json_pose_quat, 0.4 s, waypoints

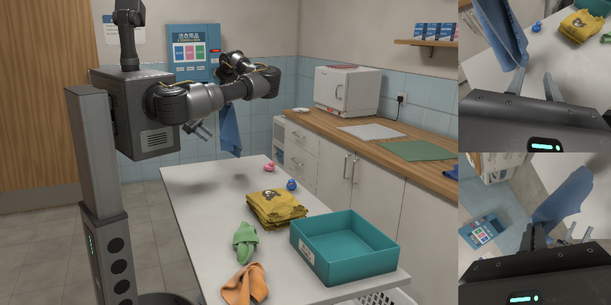R 563 124 1183, 44 55 -71, -53 -48 -70, 4. L 470 173 1019, 46 -65 -60, -88 -43 -21, 38. Base. Camera -433 -1229 1533, 56 76 -34, 80 -60 -2
{"right": {"position": [0.563, 0.124, 1.183], "rotation": [0.368, -0.853, 0.354, -0.107], "gripper": 0.004}, "left": {"position": [0.470, 0.173, 1.019], "rotation": [0.151, 0.733, -0.514, 0.420], "gripper": 0.038}, "base": [0.000, 0.000, 0.000]}

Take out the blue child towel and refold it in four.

{"right": {"rotation": [0.369, -0.852, 0.355, -0.107], "gripper": 0.000}, "left": {"position": [0.488, 0.162, 1.045], "rotation": [0.182, 0.793, -0.288, 0.506], "gripper": 0.035}}
